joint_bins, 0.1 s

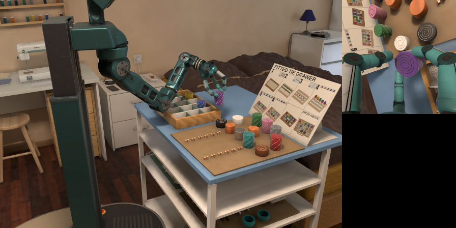R joints -39 41 97 -75 -91 -138, 586 152 173, 48 -41 -77, -58 51 -63, 42, tips 0 -21 148, 29 17 152, -29 17 152. Torso joints 500. Base. Camera 134 -1371 724, 12 91 -39, 99 -14 -3

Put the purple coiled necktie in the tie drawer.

119 127 120 121 122 138 47 128 128 128 128 128 128 128 128 128 128 128 128 128
